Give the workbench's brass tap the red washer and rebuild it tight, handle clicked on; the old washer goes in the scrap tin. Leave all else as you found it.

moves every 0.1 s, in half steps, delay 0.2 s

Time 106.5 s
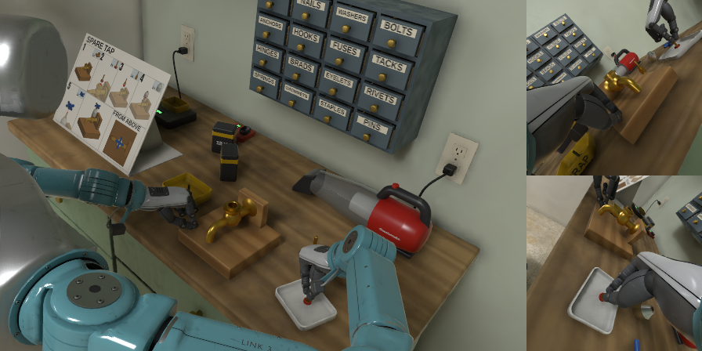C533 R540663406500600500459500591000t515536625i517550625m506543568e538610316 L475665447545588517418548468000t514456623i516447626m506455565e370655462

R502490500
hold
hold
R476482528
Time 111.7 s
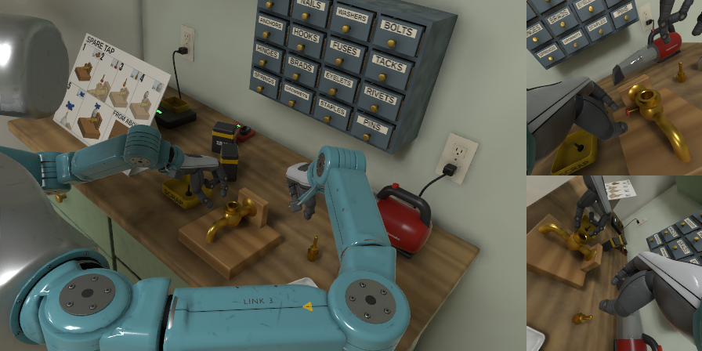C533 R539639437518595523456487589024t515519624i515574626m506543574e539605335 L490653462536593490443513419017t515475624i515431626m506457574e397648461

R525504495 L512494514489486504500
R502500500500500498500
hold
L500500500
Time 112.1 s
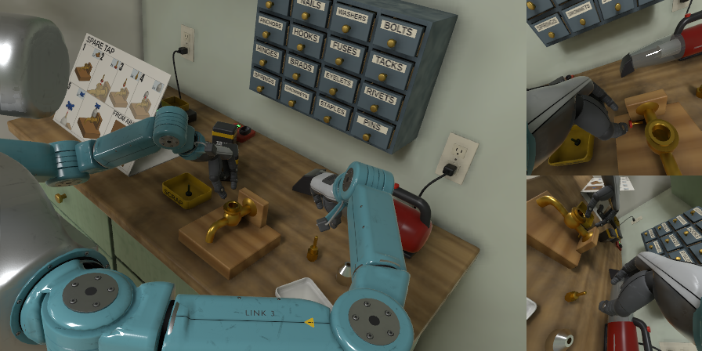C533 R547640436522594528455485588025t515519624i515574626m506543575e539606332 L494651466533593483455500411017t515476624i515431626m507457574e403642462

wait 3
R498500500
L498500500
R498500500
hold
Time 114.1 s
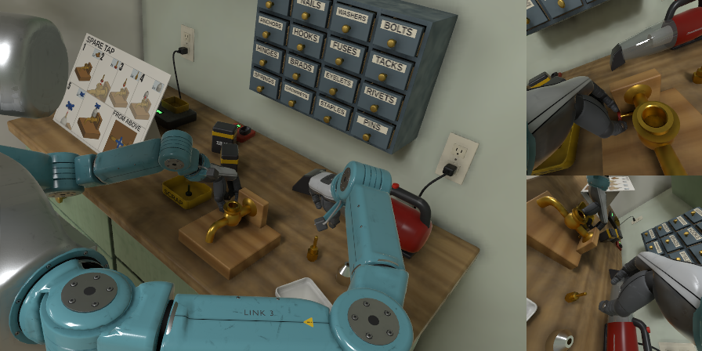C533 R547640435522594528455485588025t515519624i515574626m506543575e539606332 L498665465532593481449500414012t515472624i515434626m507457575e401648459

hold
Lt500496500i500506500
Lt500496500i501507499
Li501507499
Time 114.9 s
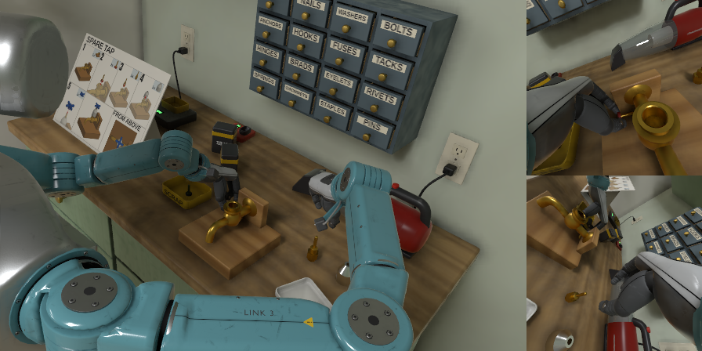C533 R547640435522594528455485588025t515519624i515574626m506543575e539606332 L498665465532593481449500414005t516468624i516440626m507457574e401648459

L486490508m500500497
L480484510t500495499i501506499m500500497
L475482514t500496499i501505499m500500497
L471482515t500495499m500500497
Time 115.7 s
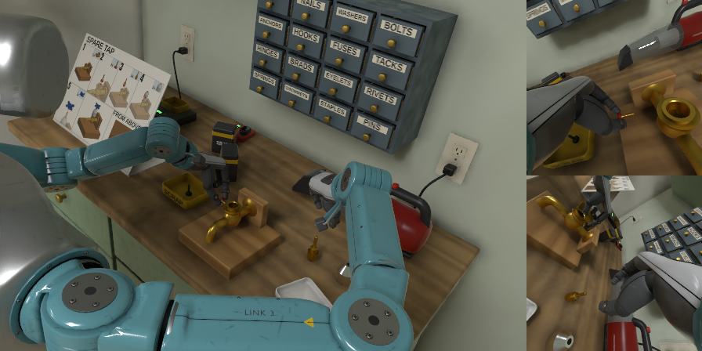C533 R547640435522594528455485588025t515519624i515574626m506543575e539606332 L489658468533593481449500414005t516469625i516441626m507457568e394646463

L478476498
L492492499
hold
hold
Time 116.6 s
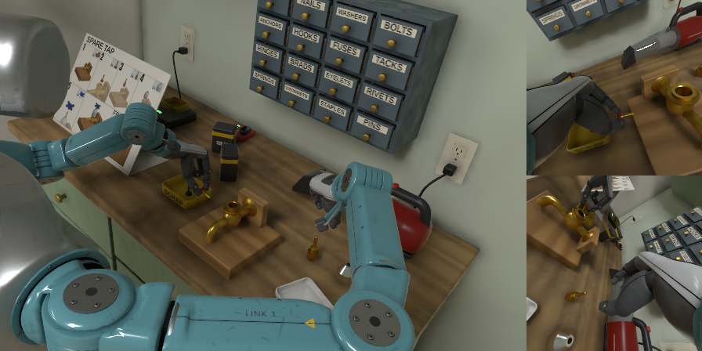C533 R547640436522594528455485588025t515519624i515574626m506543575e539606332 L471656469532592477440500420005t516468625i516441626m507457568e377648467

L426532506496518497500t501493498i501506498
L440542505496512497500i501507498m500499499
L459552502i501506498
L473558501500502500500t500495499i500505499e454506483
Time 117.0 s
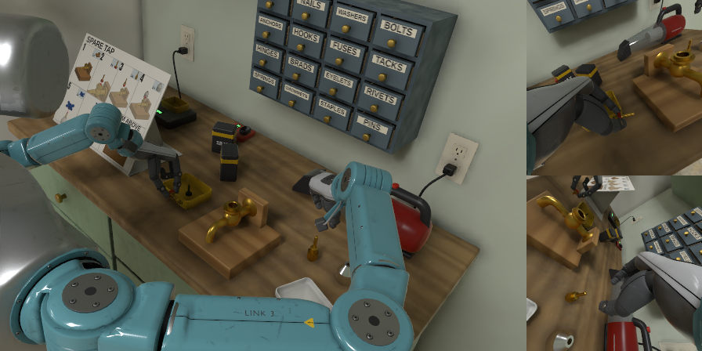C533 R547640435522594528455485588025t515519624i515574626m506543575e539606332 L455662470530591471430500428005t516468624i516441626m507456568e356649465

L482554501
L490538500m500501501
L496522499
hold
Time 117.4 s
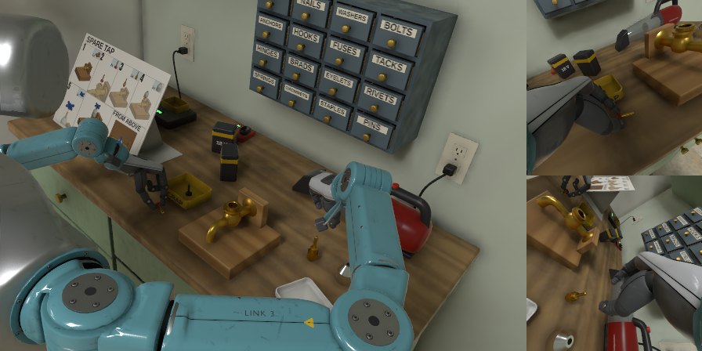C533 R547640435522594528455485588025t515519624i515574626m506543575e539606332 L451672470530591470430500429005t516468624i515440626m507456567e349651462

hold
L500500500
hold
Lt500496499i500504499
Lt500499500i500501500
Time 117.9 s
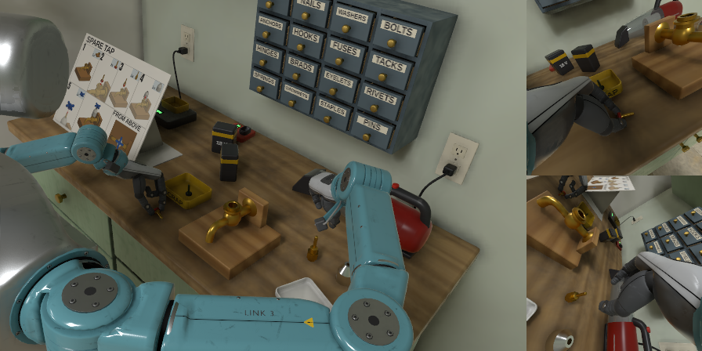C533 R547640435522594528455485588025t515519624i515574626m506543575e539606332 L451674470530591471430500429005t516468624i515440626m507457568e349651462

Lt500501500i500499500
Lt500502500i500499500
Lt500502500i500498500
Lt500503500i500497500
Lt500505500i499493500m500500501
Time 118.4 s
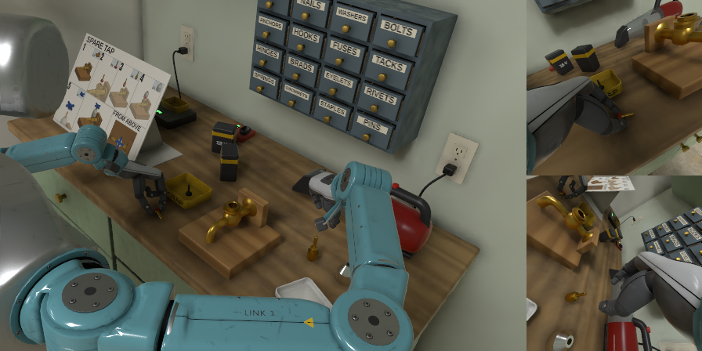C533 R547640435522594528455485588025t515519624i515574626m506543575e539606332 L451674470530591470430500429007t516470625i515439626m507457568e349651462

Li500493499m500500502
Lt500502500i500496499m500501503
Lm500501504
hold
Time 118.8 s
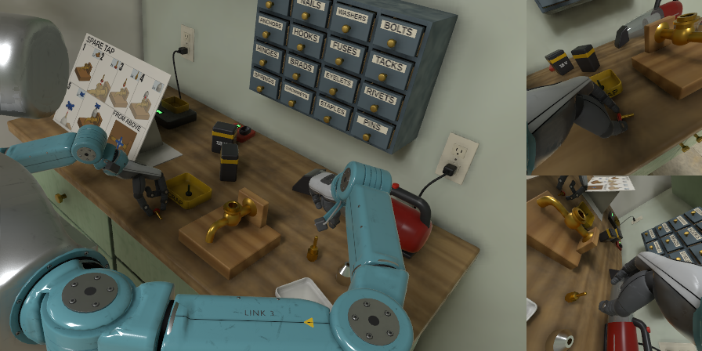C533 R547640435522594528455485588025t515519624i515574626m506543575e539606332 L451674470530591470430500429015t515474625i515433626m507457569e349651462

hold
L502480498504500503500m499499502
L503460496509502508500
L505464493518504514500
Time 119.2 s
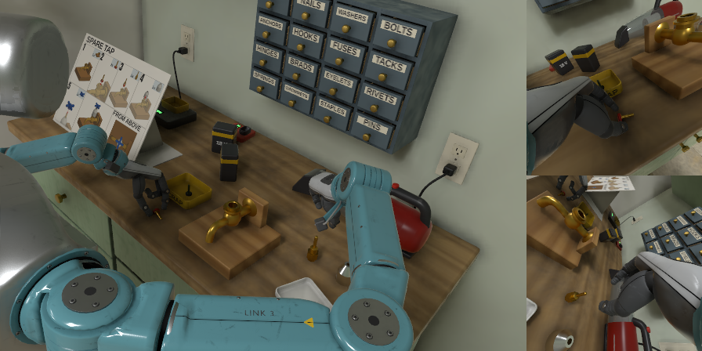C533 R547640435522594527455485588025t515519624i515574626m506543575e539606332 L451671470529592472430500429014t515474625i515432625m506457573e349651462

L508480489525504519500
L508490489528502524500
L508494489528502524500t500499500
L508496489528504524500i500502500
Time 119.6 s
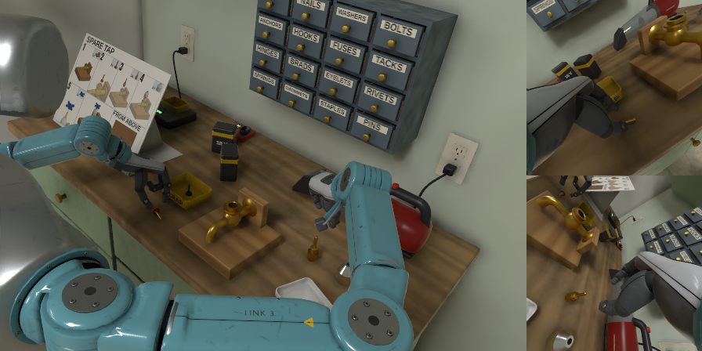C533 R547640435522594527455485588025t515519624i515574626m506543575e539606332 L452667469517598486428503431015t515474625i515432626m506457574e358649466

L508498489528504524500
L508498489528504524500t500499500
L508498487528504526500
L508500489528502526500
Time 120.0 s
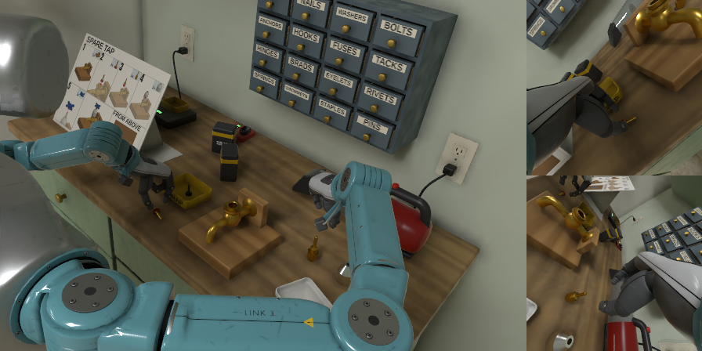C533 R547640435522594527455485588025t515519624i515574626m506543575e539606332 L453667467498600509425504434013t515473625i516434626m506457574e369647468

L510500490528502526500
L508500489528504526500
L508500489528504526500e553480500
L510500488528504524500e555460508
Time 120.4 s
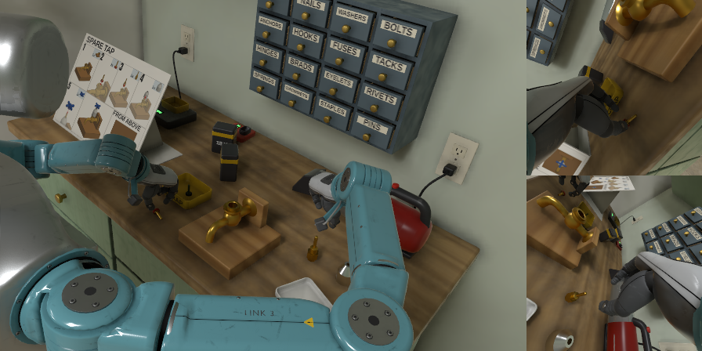C533 R547640435522594527455485588025t515519624i515574626m506543575e539606332 L454667466480593530423504436012t516473625i516434626m506457574e382645468

L511502486526504523500e562412528
L508504487526502525500e570378529
L505502493525502527500e575376512
L506502491525502527500e577394492
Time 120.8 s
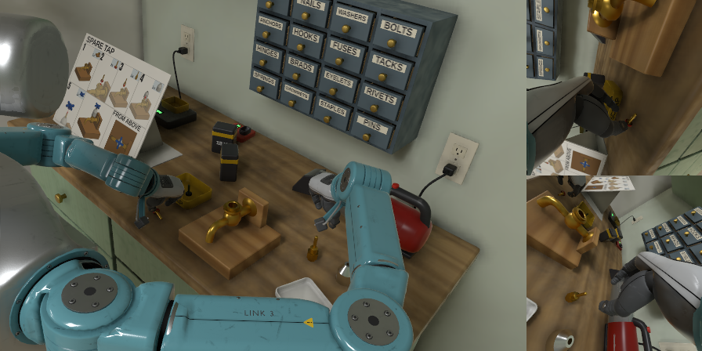C533 R547640436522594527455485588025t515519624i515574626m506543575e539606332 L455667464465580548421503438012t516473625i516434626m506457574e395629472

R500500500 L506502491524502525500e573418477
L503500496515500515500e544452482
hold
hold
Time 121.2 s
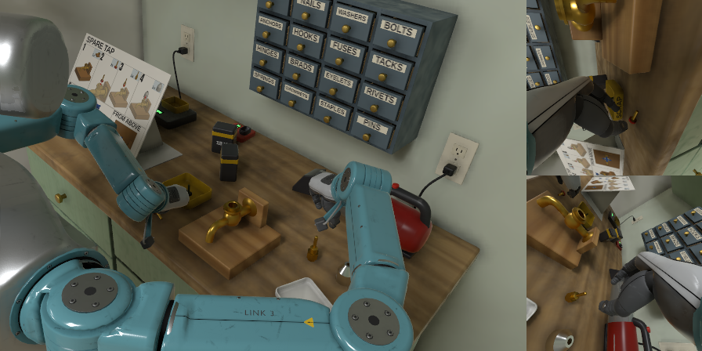C533 R547640435522594528455485588025t515519624i515574626m506543575e539606332 L456666463455566559421500439012t516473625i516434626m506457574e409611469

hold
hold
hold
L500500498
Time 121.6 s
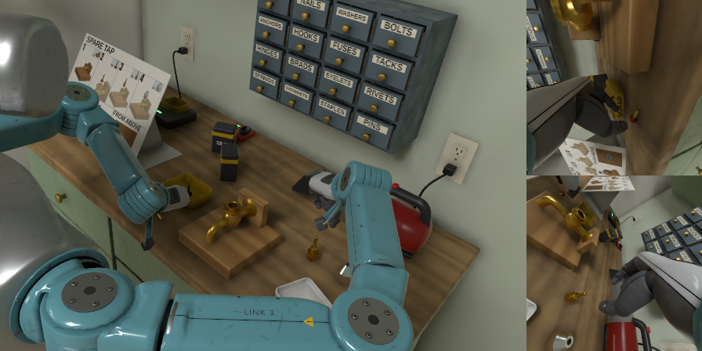C533 R547640436522594528455485588025t515519624i515574626m506543575e539606332 L456666463455567559421500439012t516473625i516434626m506457574e409611469

L502500498
hold
hold
hold
L495514507500498500500
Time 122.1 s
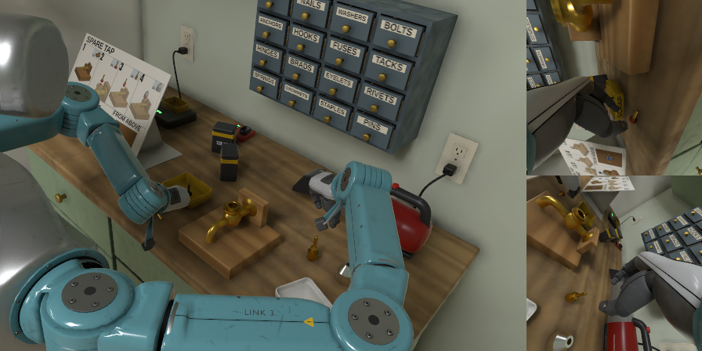C533 R547640436522594528455485588025t515519624i515574626m506543575e539606332 L456666463455567559421500439012t516473625i516434626m506457574e409611469

L489530514
L489538516500498500500
L492536513500498500500
L495526505
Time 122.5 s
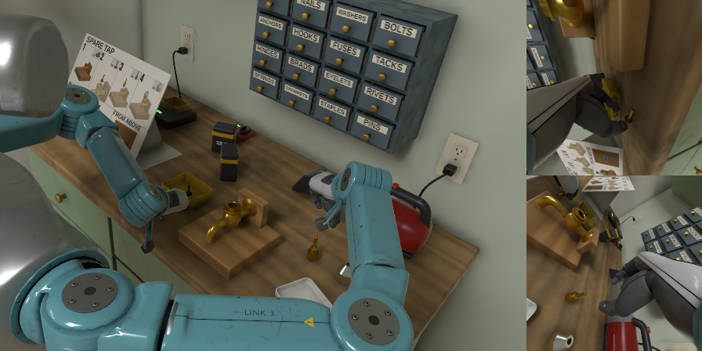C533 R547640436522594528455485588025t515519624i515574626m506543575e539606332 L454672466454567558421500438012t516473625i516434626m506457574e408614470

L498516502
hold
L500502500
Lt500497500i500503500
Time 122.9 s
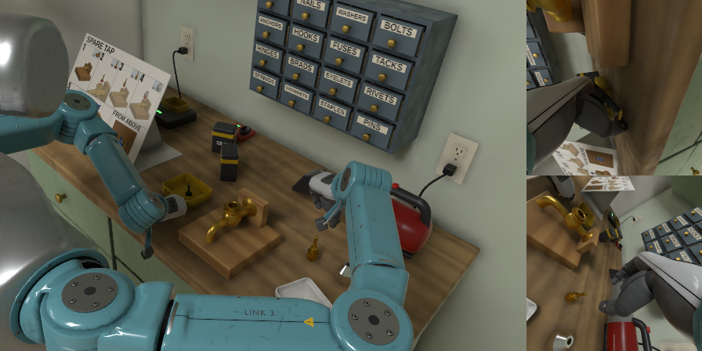C533 R547640435522594528455485588025t515519624i515574626m506543575e539606332 L454675466454567558422500438012t515473625i516434626m506457574e407616470

Lt500495500i500505500
Lt500494500i500506500
Lt500494500i500506500
Lt500495500i500507500
Lt500495500i501507500
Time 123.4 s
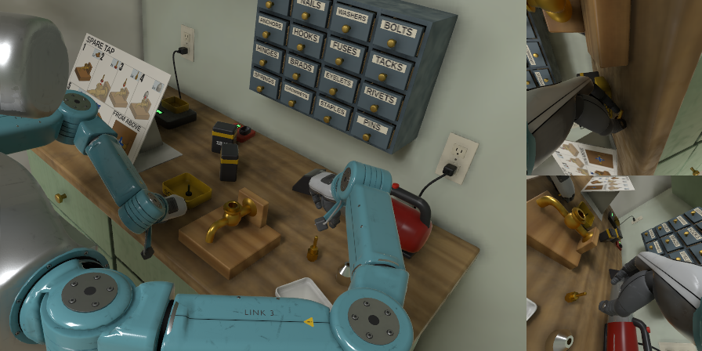C533 R547640435522594528455485588025t515519624i515574626m506543575e539606332 L454675466454567558422500438005t515467625i515438626m506457574e407616470

Lt500495500i501508500
Lt500495500i501508499
Lt500494500
L500500500t500498499i501506498
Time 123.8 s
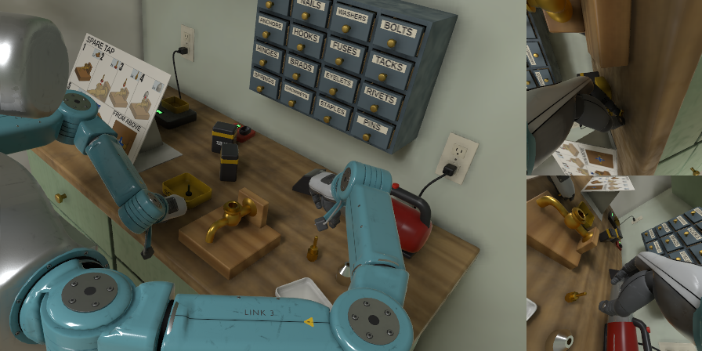C533 R547640435522594528455485588025t515519624i515574626m506543575e539606332 L454675466454567558422500438000t515462625i516444627m506457574e407616470

Lt501494497i502509497m500500499
Lt501493497i502510497m500500497
Lt501494498i501507498
Lt501494498m500500497
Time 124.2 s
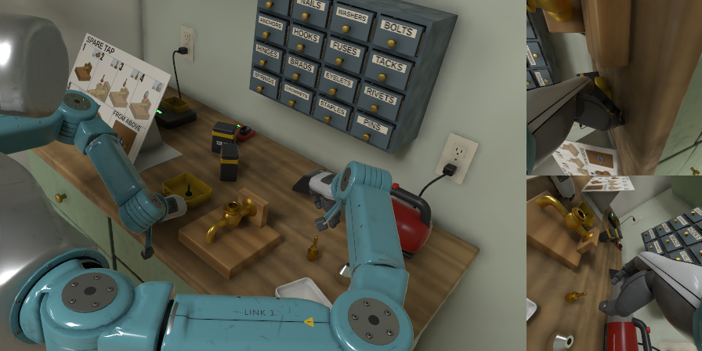C533 R547640436522594528455485588025t515519624i515574626m506543575e539606332 L454675466454567558422500438000t515462624i517446626m506457573e407616470

Lm501500497
Lt501495498i501505498m501500497
hold
L500494500
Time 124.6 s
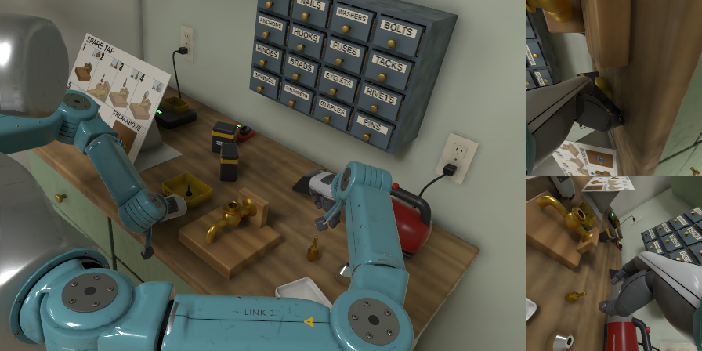C533 R547640436522594528455485588025t515519624i515574626m506543575e539606332 L454675466454567558422500438000t515462624i516446626m507456569e407616470

L500484500t501495499e502484502
L500470500e506466501
L500464500e506456501
L500474500e504468501
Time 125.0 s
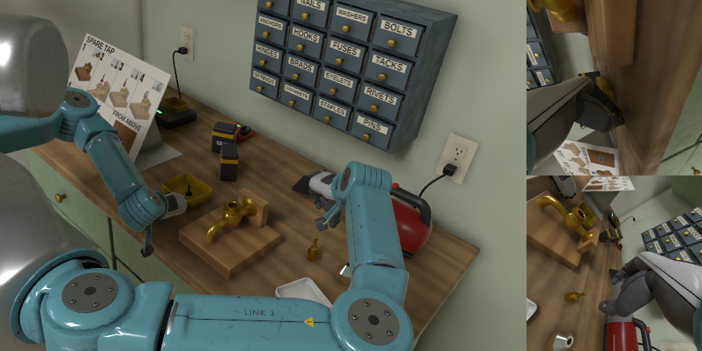C533 R547640436522594528455485588025t515519624i515574626m506543575e539606332 L454671466454567558421500438000t515462624i516446626m507457568e407613470

hold
hold
hold
L498498500495496483500e486490508
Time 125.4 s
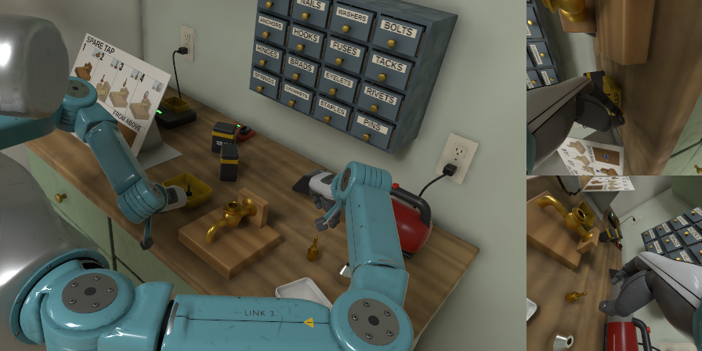C533 R547640436522594527455485588025t515519624i515574626m506543575e539606332 L454669466454567558421500438000t515462624i516446626m507457568e408609470

L498498500488494467500
L496498501485494461500
L494498501485494461500
L496496501485492463500
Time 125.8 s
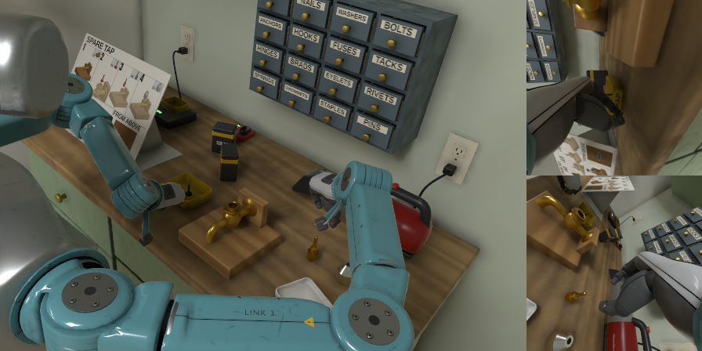C533 R547640436522594528455485588025t515519624i515574626m506543575e539606332 L454669466468580551425512435000t515462624i516446626m507457568e402608473

L496500501485492463500e452510519
L495500503483492462500
L493500503483492462500
L494498501483492462500
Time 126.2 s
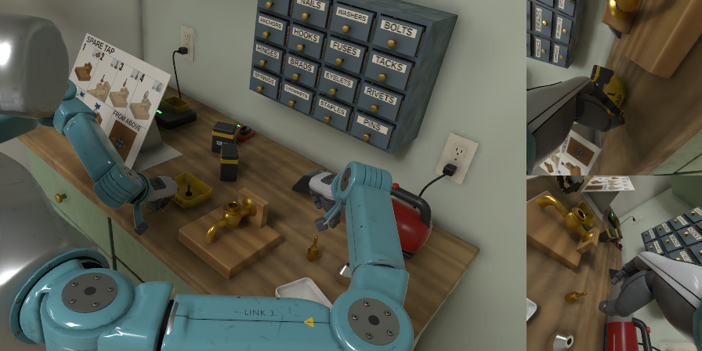C533 R547640435522594528455485588025t515519624i515574626m506543575e539606332 L454669466487591540433522429000t515462624i516446626m507457568e392611477

L496500501480492464500
L495500503480492464500e444514508
L495502503480492464500
L494502501478490465500
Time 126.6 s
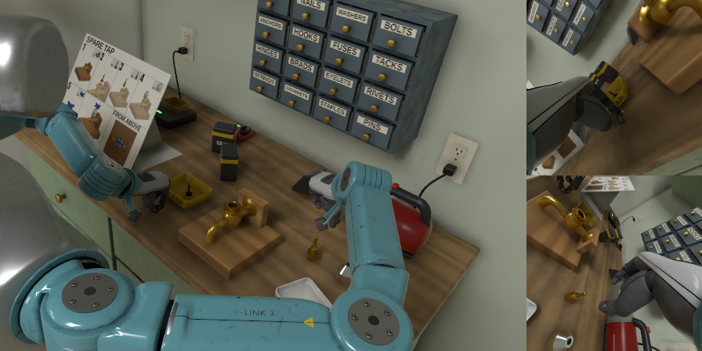C533 R547640436522594528455485588025t515519624i515574626m506543575e539606332 L453669466514596526446529421000t515462624i516446626m507457568e380615480

L496502501476490465500
L496502501476492465500
L495502503476492467500e444514496
L494504501476492467500
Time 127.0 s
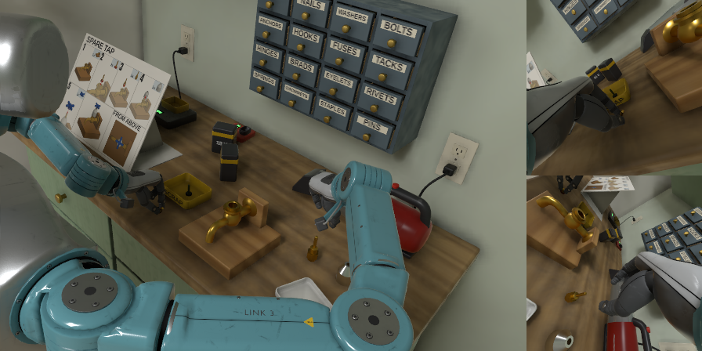C533 R547640436522594528455485588025t515519624i515574626m506543575e539606332 L454669465534593513458527414000t515462624i516446626m507457568e367619479

L496504501476492467500t502494499
L496504501476492467500
L495504503473492469500
L496504501473494469500e451508489
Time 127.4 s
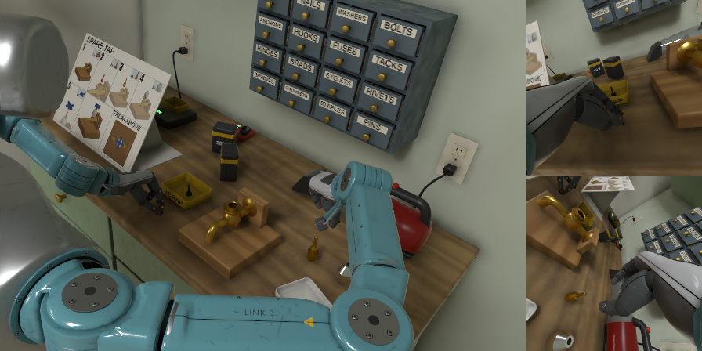C533 R547640436522594528455485588025t515519624i515574626m506543575e539606332 L453669465555583499469520407000t516462625i516446626m507457568e356623478

L496504501473494469500
L496506501471494468500
L496508501473496470500
L498514502483498483500
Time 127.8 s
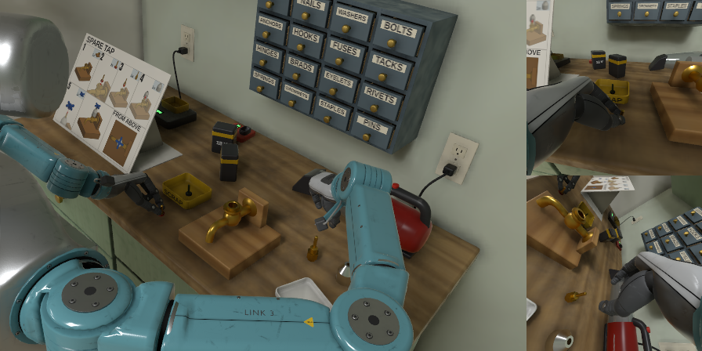C533 R547640436522594528455485588025t515519624i515574626m506543575e539606332 L453670465575565485477504403000t516461625i516446626m507457568e347626475

L500522500
L500520500
L500514500500500500500
hold
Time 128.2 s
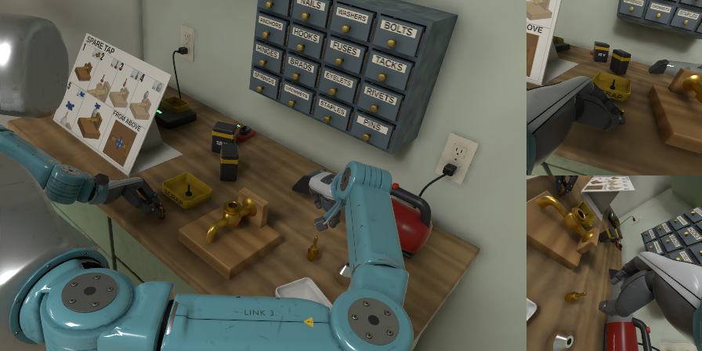C533 R547640436522594528455485588025t515519624i515574626m506543575e539606332 L453673465578560482477501403000t516461625i516446626m507457568e344628473

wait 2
Lt500497499i500503499
Lt500501500i500501500
Li500499500
Lt500502500i500498500
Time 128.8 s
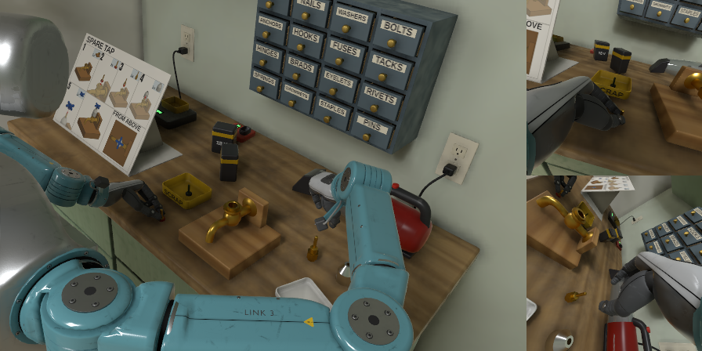C533 R547640436522594528455485588025t515519624i515574626m506543575e539606332 L453674465578560482478501403000t516462625i516445626m507457568e344629473

Lt500502500i500498500
Lt500503500i500497500
Lt500507500i499492500m500500502
Lt500511499i499488499
Li499490499
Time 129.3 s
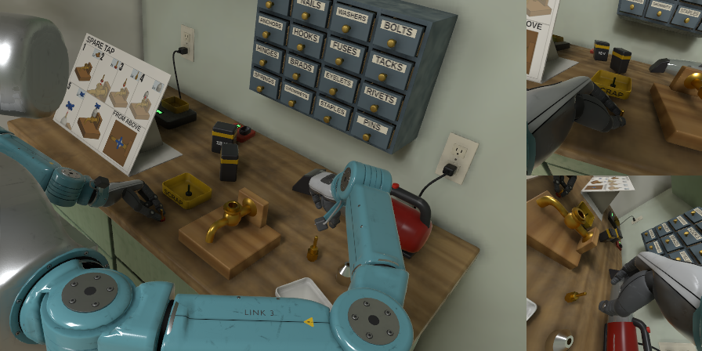C533 R547640436522594528455485588025t515519624i515574626m506543575e539606332 L453674465578560482478501403002t516466625i516441626m507457568e344629473

Lm499500502
Lm499500502
hold
Lm500500502
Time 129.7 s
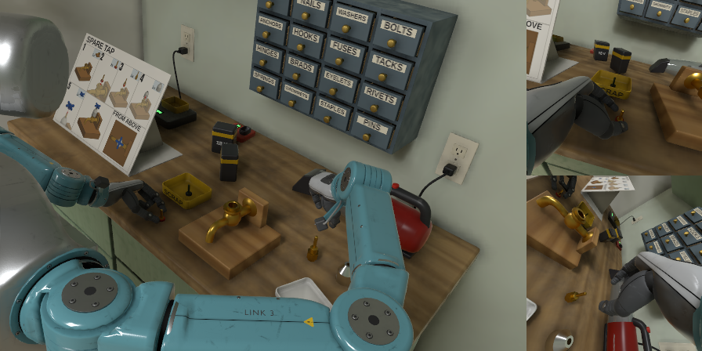C533 R547640436522594528455485588025t515519624i515574626m506543575e539606332 L453674465578560482478501403016t516475624i515431625m506457571e344629473

Lm500500502
Lm500500502
Lt500499500
hold
L500494500505504507500
L502482498515510519500e515472515
L504474499523514527500e525464519
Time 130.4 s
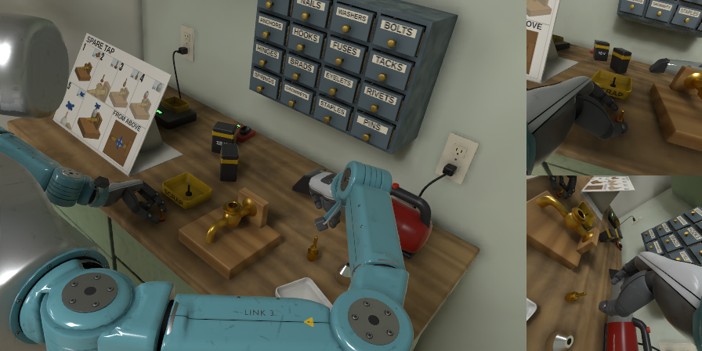C533 R547640436522594528455485588025t515519624i515574626m506543575e539606332 L453673465576563483476502403015t516474624i515431625m506457574e344628473

L506478499527518531500e529464520
L506486499527522531500e530466516
L507488497525524531500e530464516
L506490499522524533500t499501500
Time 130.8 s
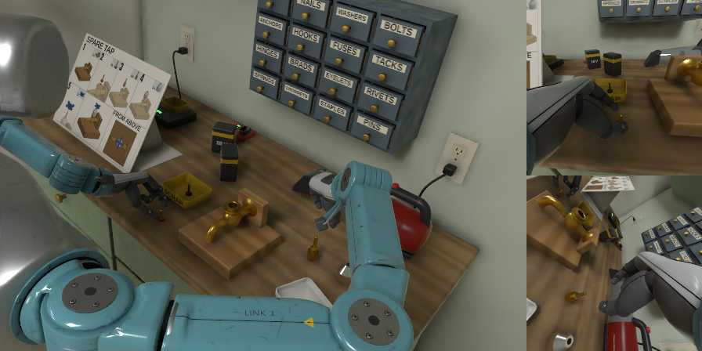C533 R547640436522594527455485588025t515519624i515574626m506543575e539606332 L454670465560579487463513408015t516474624i515431625m506457574e350621477

L508490500520524532500t500497499i501504499m500500499
L508490500520526532500t500499500i500501500m500500501
L509492498518528532500t500499500i500501500
L509492498516528534500t500496500i500503500m500500499
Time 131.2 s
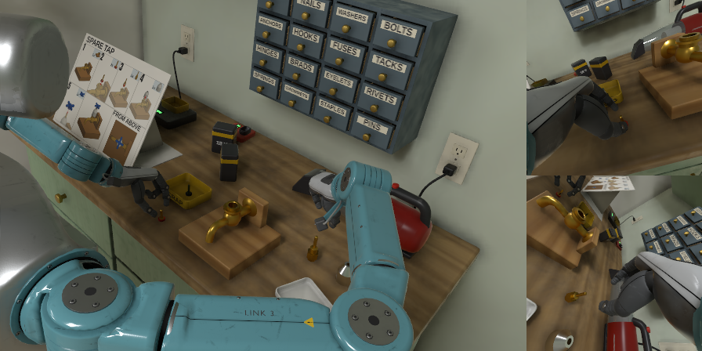C533 R547640436522594527455485588025t515519624i515574626m506543575e539606332 L454668465535593492441515421013t516473624i516433625m506457574e357613480

L508492500514528533500t500495499i500505499m500500497
L509492498514528535500t500500501i499500500m500499500e542452506
L509494498512528535500t500501500i499500500e549450501
L506494499507522526500t500497500i500503500m500499500
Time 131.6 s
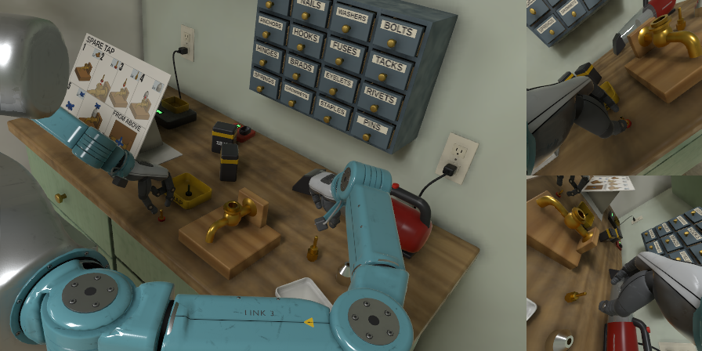C533 R547640436522594527455485588025t515519624i515574626m506543575e539606332 L455667465513599497425507434008t516470623i516436624m506457572e365604481

L502496498504510513500t500501500i500500501m500500501
L500500500m500500501
L500500502500500500500
Li500499500
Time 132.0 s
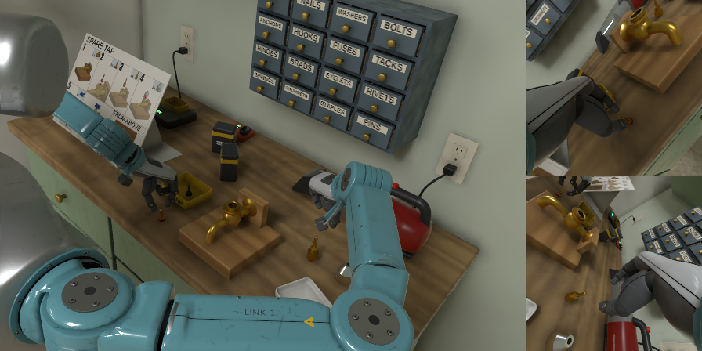C533 R547640436522594527455485588025t515519624i515574626m506543575e539606332 L455666464500600500419500442010t515471624i515435626m506456573e370600481

hold
hold
L500510500i500501500
L500518498t500498501i500504500
L500518498t500499500i500503499
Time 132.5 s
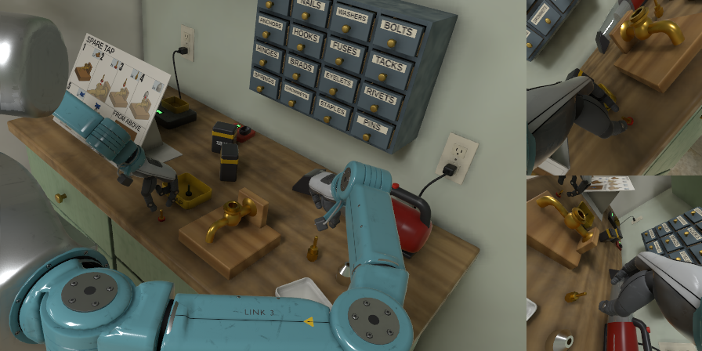C533 R547640435522594528455485588025t515519624i515574626m506543575e539606332 L455667465500600500419500442012t515472624i515434626m506456574e370600481

L500514500t500494499i500507498m500500498
Lt500497500i500502500m500500501
Lt500497500i500503500m500500499
Lt500496499i500504499m500500497
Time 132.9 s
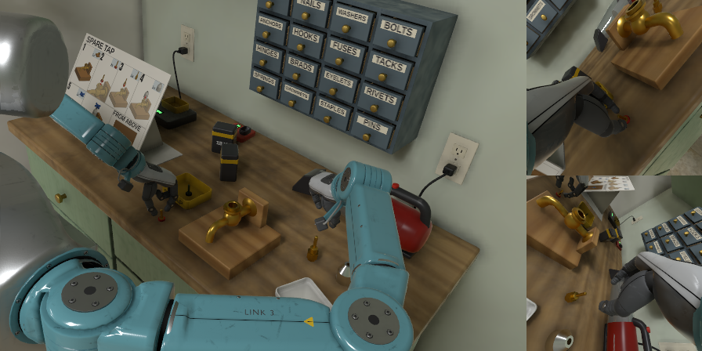C533 R547640436522594528455485588025t515519624i515574626m506543575e539606332 L455670464500600500419500442005t515468624i516439624m506456573e371602481

Lt500497500i500502500m500500501
Lt499497500i500502501
Lt500498501
Lt500497500i501504500m500500501
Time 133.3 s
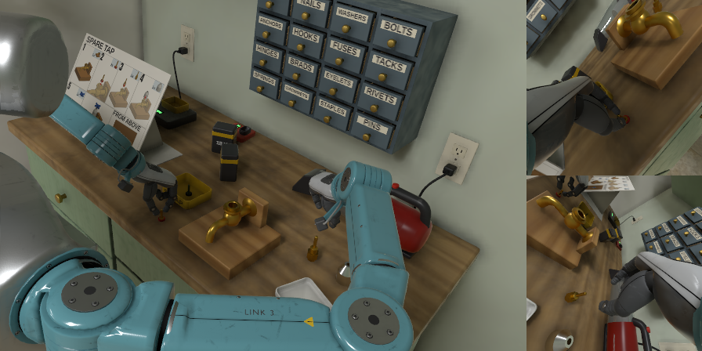C533 R547640436522594528455485588025t515519624i515574626m506543575e539606332 L455670464500600500419500442001t515465624i516441625m506457574e371602481

Lt500496500i501506500
Lt500495500
Lt499500500i500501500
Lt500496499i500504498m500500498
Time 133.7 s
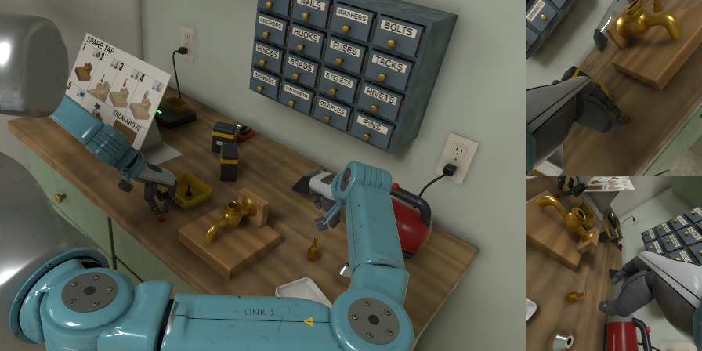C533 R547640435522594528455485588025t515519624i515574626m506543575e539606332 L455670464500600500419500442000t515463625i516445626m506456575e371602481

Lt501494498i501506497m500500497
hold
Lt501492498i501507498m500500497
Lm500500497
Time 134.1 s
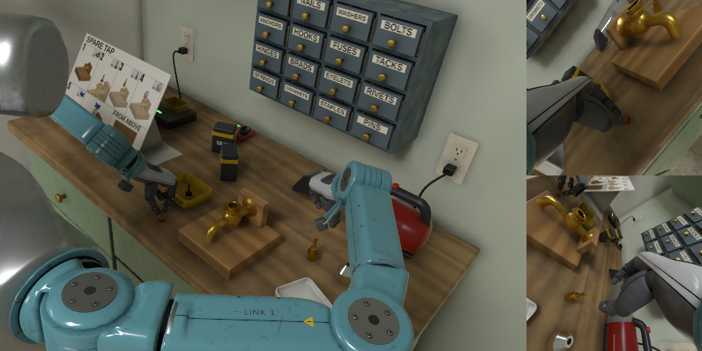C533 R547640436522594528455485588025t515519624i515574626m506543575e539606332 L455670464500600500419500442000t515462624i516446625m506456572e371602481

Lm500500497
Lm500500497
hold
L500494500m500500497
L500484500
